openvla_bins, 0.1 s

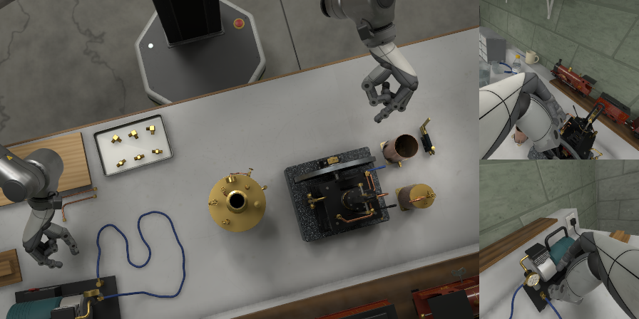R -412 230 1125, 46 67 59, -78 62 -9, 17, tips 15 27 134, 17 73 135, 7 47 80, -11 43 71. L 282 -89 966, -28 82 51, -94 -34 4, 0, tips 23 -48 86, 19 -52 134, 7 -47 80, -11 -43 72. Camera 1322, 0 -12 -99

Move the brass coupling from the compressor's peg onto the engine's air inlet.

130 134 140 126 128 129 18 127 117 131 126 143 132 128 128 131 128 128 131 128 129 128 128 128 128 0 128 128 128 128 128 128 128 128 128 128 128 128
